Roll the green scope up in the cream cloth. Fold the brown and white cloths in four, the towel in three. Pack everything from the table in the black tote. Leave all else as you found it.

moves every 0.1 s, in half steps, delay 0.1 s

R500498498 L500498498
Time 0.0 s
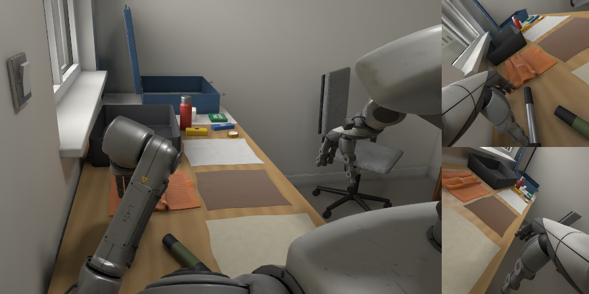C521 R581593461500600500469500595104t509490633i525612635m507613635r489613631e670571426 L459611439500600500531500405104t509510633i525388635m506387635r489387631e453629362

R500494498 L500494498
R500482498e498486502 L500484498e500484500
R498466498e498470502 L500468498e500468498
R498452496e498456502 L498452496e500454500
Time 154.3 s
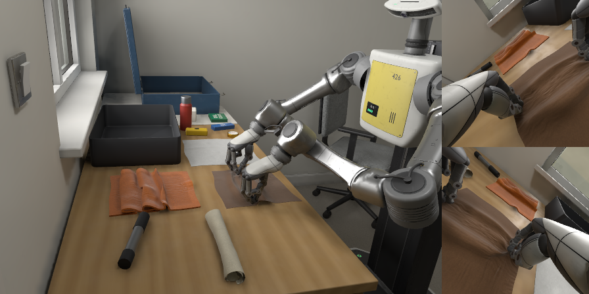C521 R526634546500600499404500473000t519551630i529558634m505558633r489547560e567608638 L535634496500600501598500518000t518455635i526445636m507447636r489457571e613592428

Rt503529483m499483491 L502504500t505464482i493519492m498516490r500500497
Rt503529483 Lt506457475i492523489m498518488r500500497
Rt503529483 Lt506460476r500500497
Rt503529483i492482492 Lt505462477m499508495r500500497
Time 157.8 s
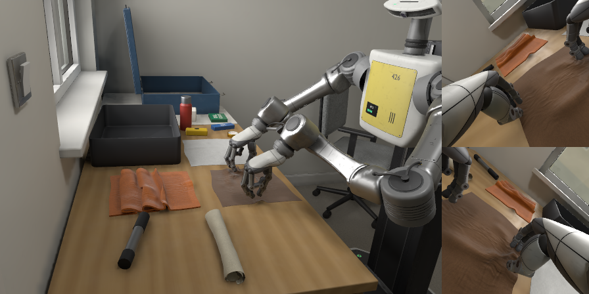C521 R527631546498600500404498473030t515528634i526574635m507574635r489543571e567607637 L537630498499600500598501518009t516462634i526437636m507437636r489457571e612591429

R504490500t500498500i500502500m500502500 L507494507t500502500i500498500m500498500
R504490502t499496500i500504500m500504500 L507494507t499505500i500496500m500495500
R504490502i500502500m500502500 L508494505t500501500i500499500m500498500
R504490502t499495500i500505500m500505500 L508496505t499504500i500496500m500496500
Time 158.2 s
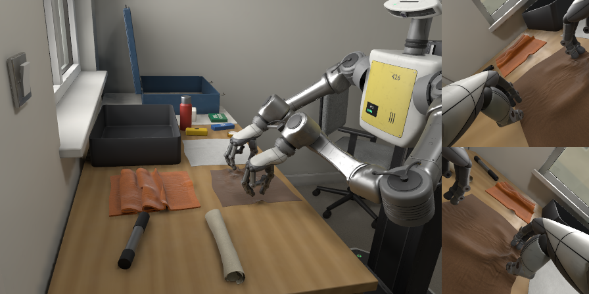C521 R528629547498600500404498473039t514524634i526579635m507578635r489543571e567607637 L538629499499600500598501518017t516466634i526433636m507433636r489457571e611591429

R504490500t500498500i500502500m500502500 L508496505t500502500i500498500m500499500
R504492500t499496500i500504500m500504500 L508496505t499505500i500495500m500496500
R504492500t500498500i500501500m500502500 L506496505t500501500i500499500m500499500
Rt499495500i500504500m500505500 L506496503t499504500i500496500m500496500
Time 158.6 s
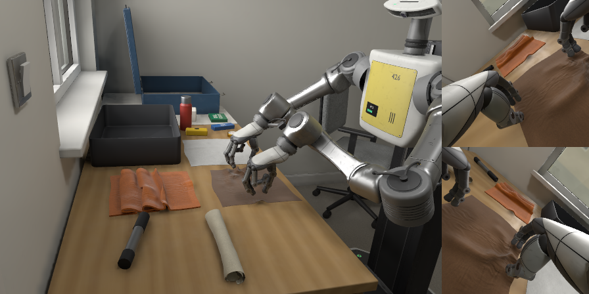C521 R528628547498600500404498473047t513520634i526583635m507583635r489543571e566606637 L539628500499600500598501518024t515470634i526429636m507429636r489457571e611591429

R502496500t499494500i500506500m500506500 Lt499506500i500494500m500493500
Ri500505500 Lt499509500i500490500m500490500
Lt498510500i500489500m500489500
Lt498511500i500489500m500490500
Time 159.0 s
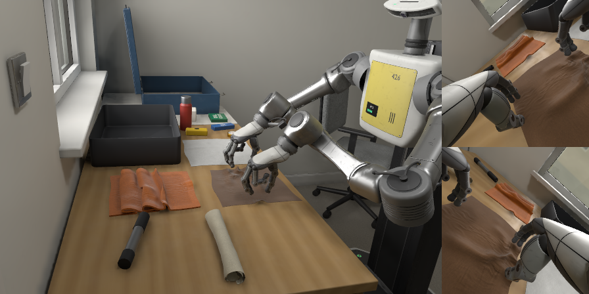C521 R528627547498600500404498473059t513514634i526588635m507589635r489543571e566606637 L539628500499600500598501518040t514477634i526421636m507420636r489457571e611591429

L502498502m500493500
hold
hold
R502502500t500501500i500499500m500499500 L502502500500498502500t501494500i500503500m500503500
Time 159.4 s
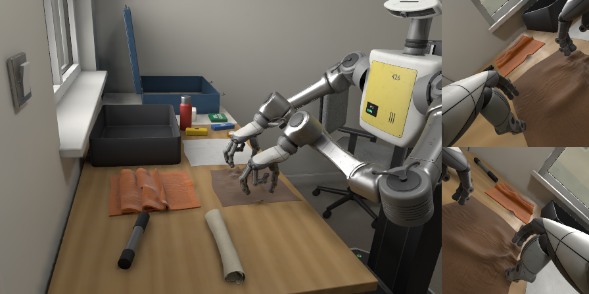C521 R528627547498600500404498473059t512513634i526588635m507589635r489543571e566606637 L539628500499600500598501518058t513486634i526412636m507412636r489457571e611591429

R502506502 L504506500t501495500i499502500m500502500
R502510502500498498500 L506510503500498500500t501485498i499506499m500506498r500499498
R504512502t500499500i500501500 L506512503500498498500t500502500i500500499m500500499r500499500
R504514502t500499500i500501500 L506514503500496498500i500499500m500499500r500500501
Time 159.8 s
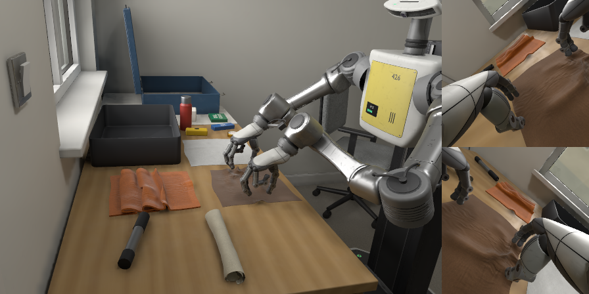C521 R528629547499600500404499472058t513514634i526588635m507588635r489543571e566607637 L540629501498600500598502519043t514476634i525416635m507416634r489456570e611592430

R504516502 L508514503t499506500i500499500m500499501
R502512502500498500500 L508512503500498500500t499505500i500498501m500497501
R502510500m500501500 L506508501500498500500t500502500i500499500m500499500
R502508500 L504506500t499504500i500497500m500497500
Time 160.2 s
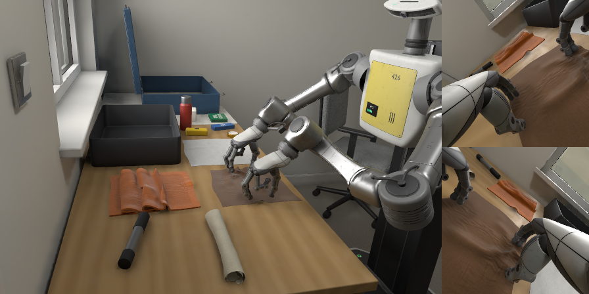C521 R529632547499600500404499472059t512513634i526588635m507588635r489543571e568608638 L541632501499600500598501521055t513484634i525414636m507413635r489457572e612594431

R502506500 L502504500500498500500t500502500
hold
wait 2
R502500500 L502500500
R502504500 L502502500
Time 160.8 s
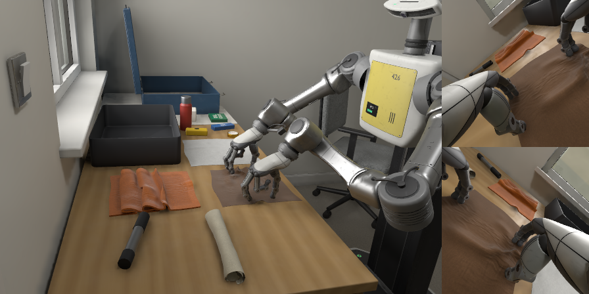C521 R529633547499600500404499471059t512513634i526588635m507589635r489543571e568608639 L541633501499600500597501522059t512487634i525411635m507411635r489457572e612595431

R502506500
R502506500 L502502502
R502506500
R502508500 L502502500
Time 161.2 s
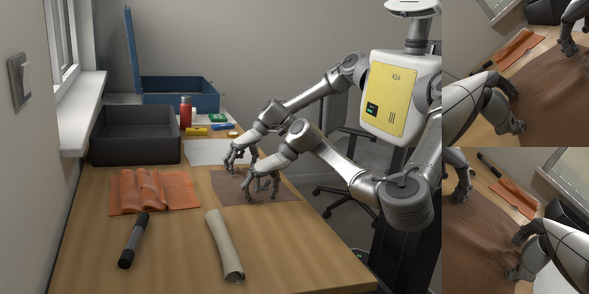C521 R529634547499600500404499471059t512513634i526588635m507589635r489543571e569609639 L541634501499600500597501522059t512487634i525411635m507411635r489457572e613596431

Rm499500500
R502506500 L502504500
hold
Rm500500501
Lt500501500
Ri500501500
Rt500501500i500499500 Lt500498500i500501500
R500506500t500508500i500496500m500497500r500500499 L500504500t500492500i500503500m500503500r500500499
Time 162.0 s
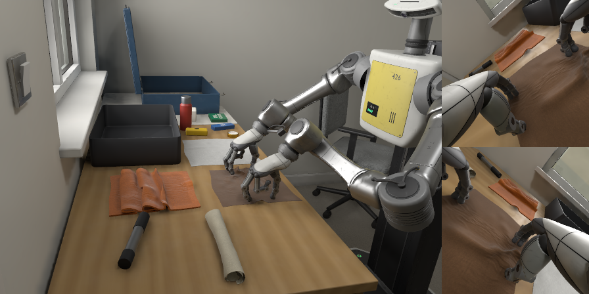C521 R529634547499600500404499471059t512513634i526589635m507589635r489543571e569609639 L541634501499600500597501522059t512487634i525411635m507411635r489457572e613596431

Rt501518498i499491499m500492498r500500497 L498504500t501483498i500508500m500508499r500500497
R498506500t502530494i499486498m500486497 Lt502471494i499513498m500514497
Rt503535491i499483497m500483496r500500497 L496504498t503466491i499518497m500517496r500500497
R498504500t501519495m500488498r500500497 Lt498512502i500498501m500497502r500500502
